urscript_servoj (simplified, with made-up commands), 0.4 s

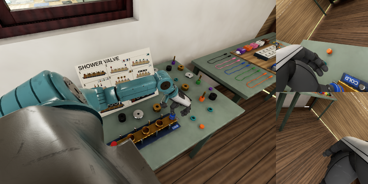R joints 24 111 -55 134 41 -25 61, 327 -413 189, 0 0 -100, 100 9 0, 69, tips 15 -12 123, 16 101 125, 6 44 75. L joints 20 41 -21 101 52 -65 -12, 471 270 87, -1 1 -100, -82 57 1, 30, tips 15 -24 124, 24 -69 125, 7 -69 126. Torso joints 408. Base. Head 55 45. Camera 82 66 627, 41 58 -71, 82 -57 0
right: servoj([0.4175, 1.9435, -0.9592, 2.3302, 0.7143, -0.4277, 1.0680])
right: rq_move(71)
right: set_thumb([0.015, -0.012, 0.123])
right: set_index([0.016, 0.101, 0.125])
right: set_middle([0.006, 0.044, 0.075])
left: servoj([0.3520, 0.7159, -0.3602, 1.7610, 0.9094, -1.1384, -0.2158])
left: rq_move(175)
left: set_thumb([0.015, -0.024, 0.124])
left: set_index([0.024, -0.069, 0.125])
left: set_middle([0.007, -0.069, 0.126])
set_torso([0.408])
set_base([0.000, 0.000, 0.0000])
set_head([0.9587, 0.7895])

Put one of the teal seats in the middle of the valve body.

right: servoj([0.4179, 1.9439, -0.9581, 2.3319, 0.7147, -0.4295, 1.0684])
right: rq_move(69)
right: set_thumb([0.016, -0.011, 0.123])
right: set_index([0.016, 0.105, 0.123])
left: servoj([0.2752, 0.8218, -0.2338, 1.9571, 0.9353, -1.2299, -0.0612])
left: rq_move(178)
left: set_thumb([0.015, -0.025, 0.124])
set_base([0.000, 0.000, 0.0001])
